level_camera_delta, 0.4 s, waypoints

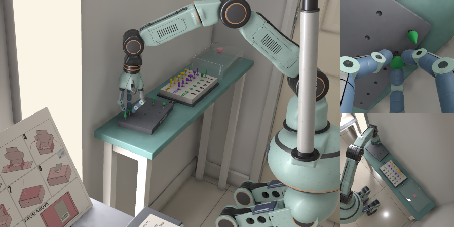R -76 822 1486, 0 100 0, -94 0 35, 15, tips 0 -16 147, 13 7 147, -14 8 147. Base. Camera 872, 4 49 87, 100 -9 0

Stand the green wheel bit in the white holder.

R509450509500501500486t500504498i495497497m506497497
